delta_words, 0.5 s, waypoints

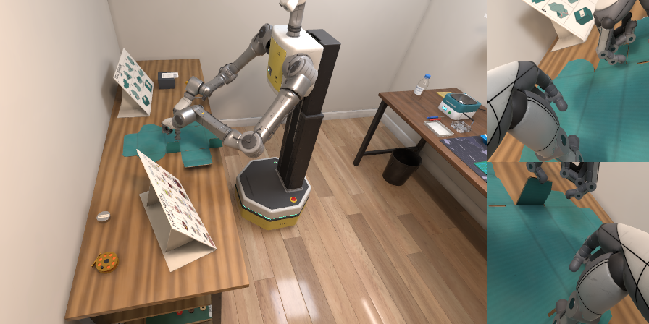R -297 972 1329, -4 100 -4, -69 -6 -72, 27, tips 15 21 123, 17 81 123, 7 47 80, -11 44 72. L -324 937 1163, -10 99 8, 79 13 -60, 22, tips 15 -24 122, 17 -78 124, 6 -47 80, -11 -43 72. Base. Camera 1022, 4 69 72, 100 -6 0

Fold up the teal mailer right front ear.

R right 76 up 6 away 83 tipnear 3 ccw 16 tipleft 1 open 1t500500500i500500501m500500500r500500500 L right 39 up 1 away 16 tipnear 2 ccw 20 tipright 3 open 1t500500500i500500500m500500500r500500499 B500500500
